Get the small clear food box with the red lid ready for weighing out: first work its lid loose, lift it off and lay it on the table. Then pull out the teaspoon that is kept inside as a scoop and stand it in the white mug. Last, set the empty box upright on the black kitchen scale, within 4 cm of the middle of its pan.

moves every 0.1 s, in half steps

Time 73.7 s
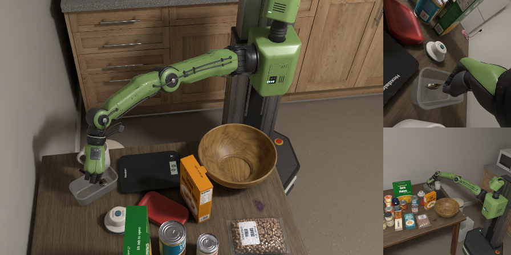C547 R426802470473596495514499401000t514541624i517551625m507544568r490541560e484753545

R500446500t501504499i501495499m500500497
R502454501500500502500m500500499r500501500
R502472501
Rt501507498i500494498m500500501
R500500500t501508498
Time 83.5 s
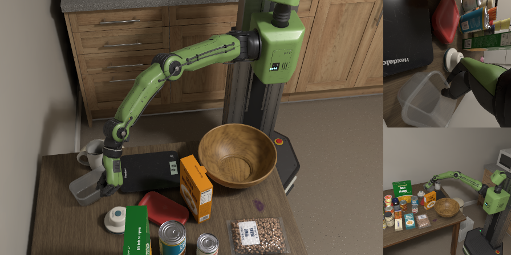C547 R432807461437576481554526420002t515535625i516560626m507544574r490540566e487736542

Rt500505500i501494500
Rt500505500i501494500
Rt500506500i501494500
Rt500505498i500495498
Rt501512495i502488495m500500498r500501498
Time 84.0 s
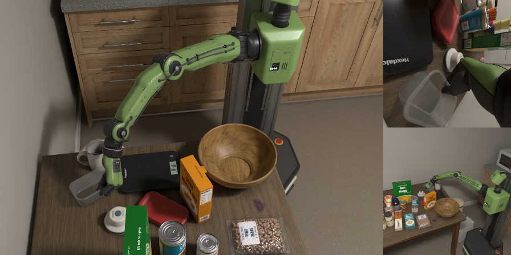C547 R432807461437576481554526420000t515539625i517554626m507544574r490540566e487736542

Rt502519491i503482491m500500497r500500497
Rt502520491i503481491
Rt502520492m500500497r500500497
Ri500481491m500500497r500500497
R502492500t502518493m500500497e500490500
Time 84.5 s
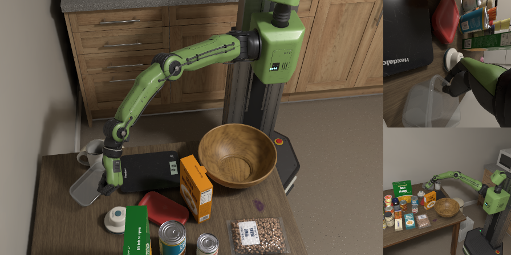C547 R432807461437576481554525420000t515542624i521553625m507544570r490540562e487736542

R502478500m500500497r500500497e500478500
R502462500e500464500
R500450502t504519493i502482492m500500497r500501497e500456500
R500440502e500452500
R502444501m500500497r500501498e500452500
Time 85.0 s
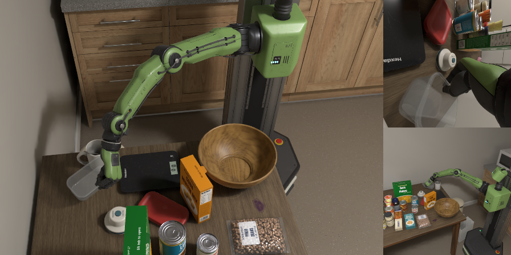C547 R432798461437576481555525420000t515541624i518553625m507544566r490541558e487727542

R502450501e500454500
R502452501t504518492i501480491m500501498r500501499e500454500
R502450501e500454500
R502450501e500454500
R502452501e500456500
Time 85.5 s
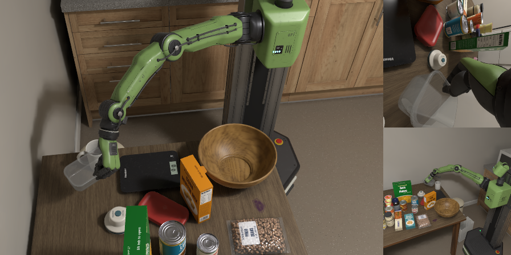C547 R432783461438576481555525420000t515541624i517553625m507545563r490542556e487714542

R502458501e500456500
R502468501e500460500
R500482502
hold
hold
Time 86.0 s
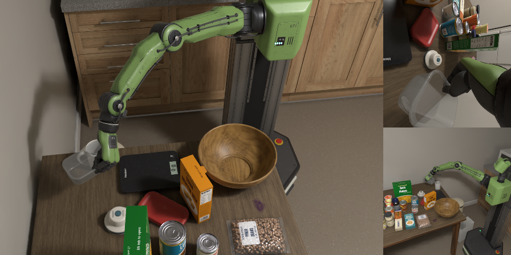C547 R432777461437576481554526420000t515541624i517553625m507545563r490542556e487706542

hold
hold
R504496501500498500500
R514498507502490500500
R524500513503478497500t505519492i503481491r500501499
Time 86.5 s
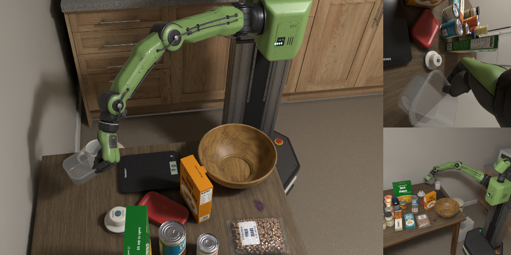C547 R433777461438576480557526422000t515541624i517553625m507545563r490542556e486705543

R536502520505466495500
R548506525504458493500
R554508528500454492500
R557512531498452492500
R556516535498452492500
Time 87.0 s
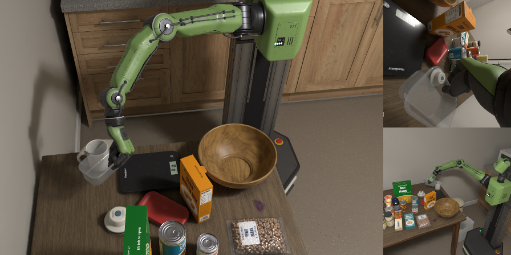C547 R444779466451579463580523445000t516541624i516553625m507545563r490543555e480704552

R552518536499452494500
R549522539499450496500
R545522540501450498500
R541520541502452500500
R537520540504452499500
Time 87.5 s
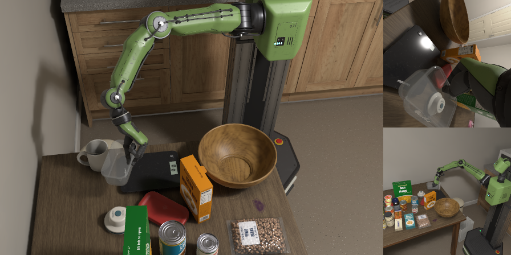C547 R458784475476580446597519486000t516541624i516553625m507545563r490543555e476706558

R537522540504450499500
R534522539502450500500
R535522541500452500500
R536526545498452499500
R536530547493454496500
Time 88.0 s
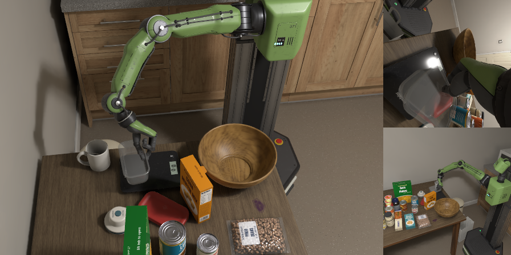C547 R469791487505581441592519534000t516541624i516553625m507545563r490543555e477709556

R534534545490462494500
R525540533493484496500t503519492
R515542517494504500500
R508534506496514501500
R504522501499512502500
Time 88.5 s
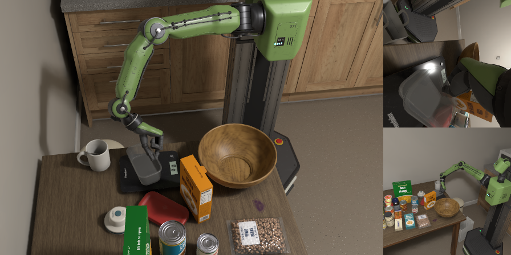C547 R475801494515576437588519543000t516541624i516553625m507545563r490543555e474713560

R502510500500508502500
hold
hold
Rt502514494i502486494
Rt501505498i501495498
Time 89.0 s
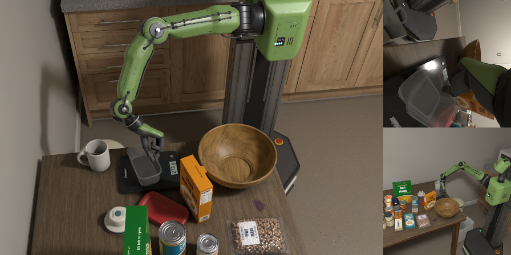C547 R475802494512577437589519540000t516540624i516553625m507545563r490543555e474714561

Rt500499500i500501500
Rt500498500i500502500
Rt500497500i499503500
Rt500496500i499504500
Rt500488500i499513500m500498503r500498504
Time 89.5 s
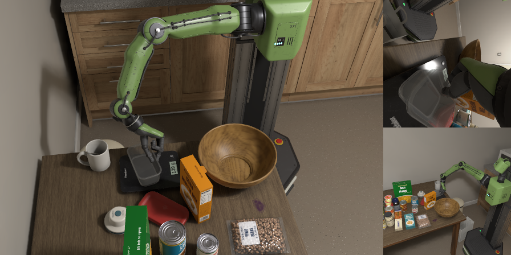C547 R475802494512577437589519540000t515537624i516556625m507545563r490543555e474714561

Rt500488500m500497505r500497506
Rm500499507r500497507
Rr500499506
Rm500500504r500500505
Rm500500502
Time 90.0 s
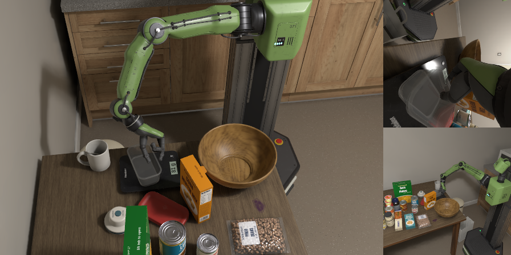C547 R475802494512577437589519540016t515525624i515568625m507543570r490540564e474714561

Rm500500502
Rm500500502
hold
Rm499501502
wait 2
R500498502500500500500
R498490509503498495500
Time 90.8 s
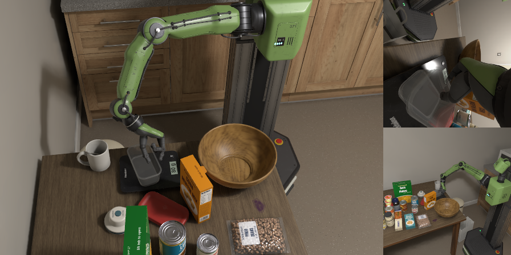C547 R475802494513577437589518541016t515525624i515569625m506543574r490540566e474714561

R496478516503494489500
R493466520504492484500
R492458525506490482500
R491448523508490482500
R493438520508490482500
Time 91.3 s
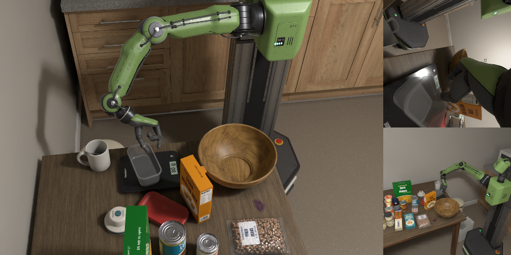C547 R474791500529577443588503548016t515525624i515569625m506543574r490540566e473714562

R494428518508488482500
R495424520508488482500
R496434517507490486500
R497450513506494490500
R500474506503496495500
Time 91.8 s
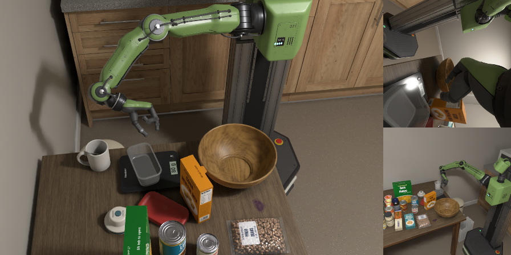C547 R473776504542576450583489555016t515525624i515569625m506543574r490540566e474712562

hold
hold
R500500502
hold
hold
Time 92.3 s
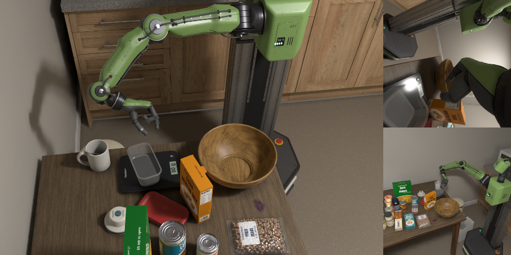C547 R473775504544575451582489556016t515525624i515569625m506543574r490540566e474711562

hold
hold
hold
hold
hold
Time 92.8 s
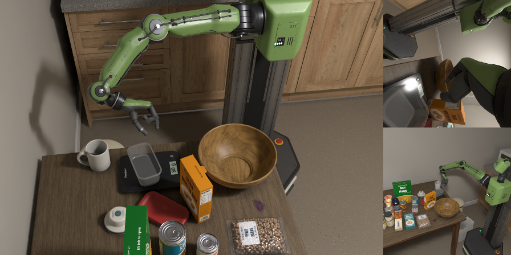C547 R473775504544575451582489556016t515525624i515569625m506543574r490540566e474711562

done
